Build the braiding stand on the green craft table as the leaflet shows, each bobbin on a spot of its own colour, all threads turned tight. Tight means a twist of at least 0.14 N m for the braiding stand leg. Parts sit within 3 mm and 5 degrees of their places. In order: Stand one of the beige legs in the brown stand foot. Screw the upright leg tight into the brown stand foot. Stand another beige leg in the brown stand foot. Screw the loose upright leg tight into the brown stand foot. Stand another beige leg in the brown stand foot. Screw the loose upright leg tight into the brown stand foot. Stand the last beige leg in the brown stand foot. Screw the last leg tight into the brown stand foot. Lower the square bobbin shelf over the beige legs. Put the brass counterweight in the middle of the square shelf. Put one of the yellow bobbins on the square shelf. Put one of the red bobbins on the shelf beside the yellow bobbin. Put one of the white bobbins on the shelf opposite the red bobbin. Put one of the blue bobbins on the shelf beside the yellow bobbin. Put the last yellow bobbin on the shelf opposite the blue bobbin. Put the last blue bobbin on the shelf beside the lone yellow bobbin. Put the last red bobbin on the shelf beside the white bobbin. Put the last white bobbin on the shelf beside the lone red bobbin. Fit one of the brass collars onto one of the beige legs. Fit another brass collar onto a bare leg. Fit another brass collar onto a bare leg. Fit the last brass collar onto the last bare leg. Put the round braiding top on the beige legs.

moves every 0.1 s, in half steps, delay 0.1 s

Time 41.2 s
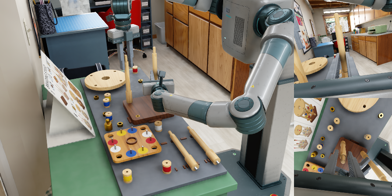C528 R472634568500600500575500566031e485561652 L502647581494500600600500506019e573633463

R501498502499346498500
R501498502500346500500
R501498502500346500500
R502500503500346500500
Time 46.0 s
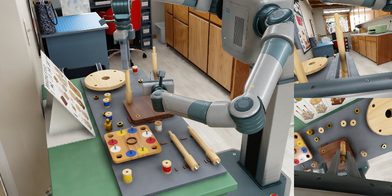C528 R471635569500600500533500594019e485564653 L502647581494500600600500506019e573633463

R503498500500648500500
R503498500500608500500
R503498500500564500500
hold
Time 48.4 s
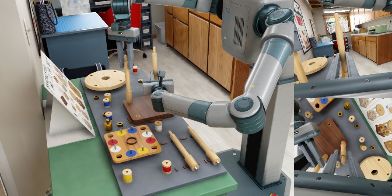C528 R472635569500600500406500535032e483570653 L502647581494500600600500506019e573633463

R501500502499346498500
R501498502499346498500e499512498
R502498503498346501500
R502498503498346501500
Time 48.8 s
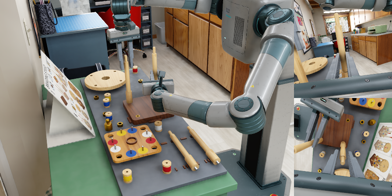C528 R471635568501600500411501454032e483573653 L502647581494500600600500506019e573633463

R502498503498346501500
R502498503500346500500
R501498502500346500500
R501498502500346500500
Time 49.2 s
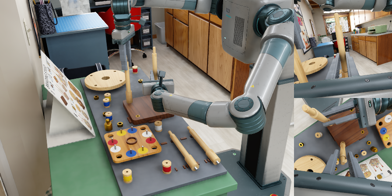C528 R472635569500600500474500403032e482575653 L502647581494500600600500506019e573633463

R501498502500346500500
R502498503500346500500
R503498500498354501469
R502498503498394501500
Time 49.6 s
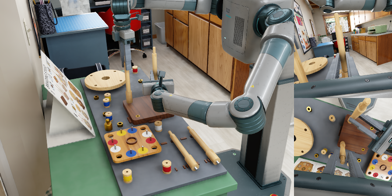C528 R472635569501600500546500411032e482577652 L502647581494500600600500506019e573633463

R504498502500446500500
R504498502500522500500
R504498502500584500500e501492494
R504498502500626500500
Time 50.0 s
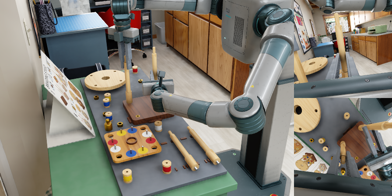C528 R471635569500600500583500444019e482578652 L502647581494500600600500506019e573633463

R504498502500644500500
R504498502500652500500
R504498502500654500500
R504498502500656500500e502488496
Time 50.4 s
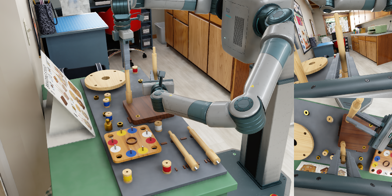C528 R471635569500600500537500407019e482576653 L502647581494500600600500506019e573633463

R504498502500656500500
R504498502500656500500
R504498502502656499500
R503498500502656499500
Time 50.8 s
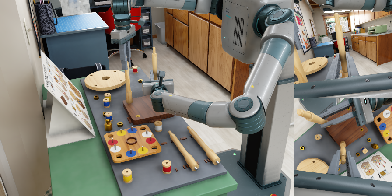C528 R471635569500600500447500415019e483574653 L502647581494500600600500506019e573633463

R503498500502656499500e503484495
R503498500500656500500
R504498502500654500500
R503498500500654500500
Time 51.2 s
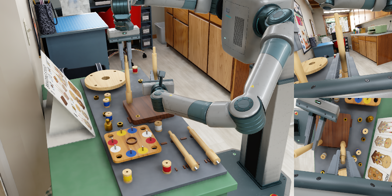C528 R471635569500600500404500473019e483572653 L502647581494500600600500506019e573633463

R503498500500654500500
R503498500500654500500
R503498500500654500500e505478496
R503498500502654499500
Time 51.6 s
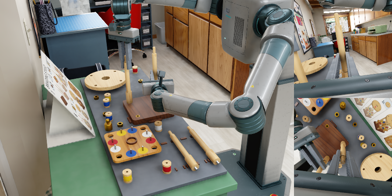C528 R471635569500600500422500562019e483569653 L502647581494500600600500506019e573633463

R503498500502652499500
R504498502500644500500
R504498502500634500500
R503498500499618498500
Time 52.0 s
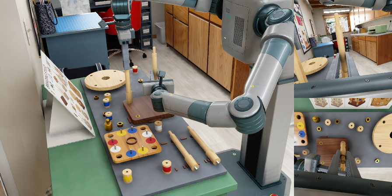C528 R471635569500600500483500598019e484565653 L502647581494500600600500506019e573633463

R503498500499604498500
R503498500499586498500
R503498500500566500500
R501498502500542500500
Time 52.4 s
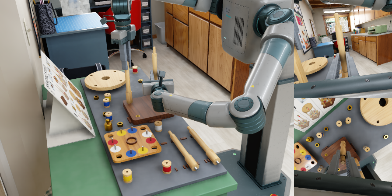C528 R472635569500600500544500590019e485563653 L502647581494500600600500506019e573633463

hold
hold
hold
hold
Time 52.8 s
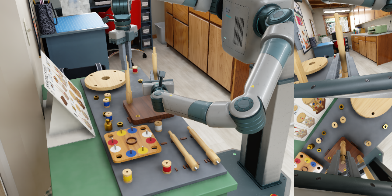C528 R472635569501600500563500577019e485563653 L502647581494500600600500506019e573633463

hold
R501498502500518500500
R501498502500536500500
R501498502500542500500
R503498500500538500500
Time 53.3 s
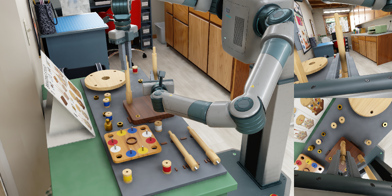C528 R472635569501600500567500575019e485562653 L502647581494500600600500506019e573633463

R503498500500526500500
hold
hold
hold
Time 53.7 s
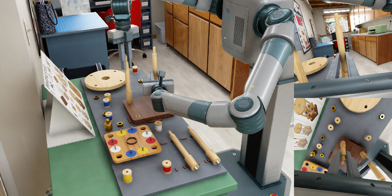C528 R472635568501600500579500561019e485562653 L502647581494500600600500506019e573633463

R502498503
hold
R502498503500502500517
L504502505
L507506505497500500500
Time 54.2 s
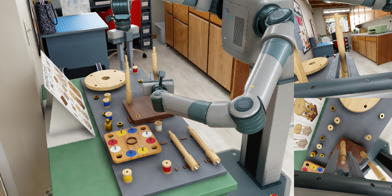C528 R472635569501600500580500560036e485562653 L502647581494500600600500506019e573633463

L507510505
L504512505
L502512503
L502512503
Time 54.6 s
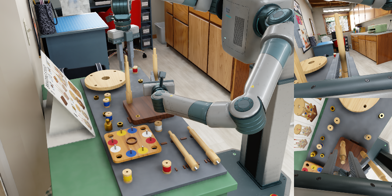C528 R472635569501600500580500560036e485562653 L503649581494501600600500506019e574633463

L502510503
L501508502
L501506502
L501506502
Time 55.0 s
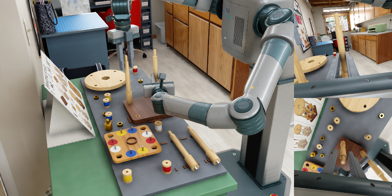C528 R472635569501600500580500559036e485562653 L503650582494501600600500506019e574634464

hold
L501498502
hold
hold
hold
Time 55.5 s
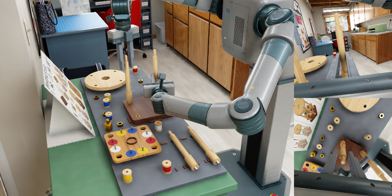C528 R472635569501600500580500560036e485562653 L503650582494501600600500506019e574635464

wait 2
R501480502500478500500
R501460502501452502500
R501444502501416502500
R502438503500388500500
